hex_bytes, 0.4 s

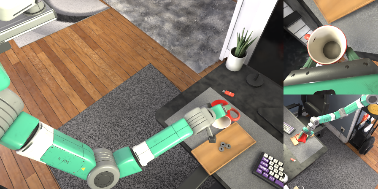R 287 822 505, 59 60 54, -71 71 -1, 76. Base. Camera 947, -3 81 59, 100 4 0

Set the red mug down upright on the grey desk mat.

60F9B480E5ABA1A29B65B800800800
